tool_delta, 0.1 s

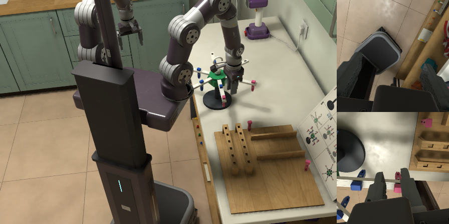R 205 1156 1373, -1 100 0, 32 1 -95, 26. L -269 1090 1694, 0 100 0, 96 0 28, 94. Base. Camera 1363, -5 68 73, 100 7 0

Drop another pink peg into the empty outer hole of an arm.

R527543540499501507500 L500501500500500500500 B500500500
